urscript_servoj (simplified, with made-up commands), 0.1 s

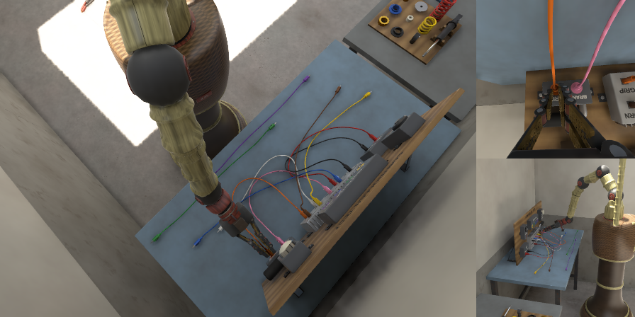R joints 19 39 70 55 -38 -49 13, 741 -109 89, 86 19 -47, -20 98 3, 11. Torso joints 416. Base. Camera 679 -135 1046, -25 12 -96, 55 83 -4
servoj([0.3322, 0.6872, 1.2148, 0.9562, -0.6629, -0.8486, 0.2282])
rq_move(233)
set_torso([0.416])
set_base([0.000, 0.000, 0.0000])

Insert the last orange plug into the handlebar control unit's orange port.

servoj([0.3324, 0.6916, 1.2143, 0.9536, -0.6630, -0.8488, 0.2282])
rq_move(209)
set_base([0.000, 0.000, -0.0001])
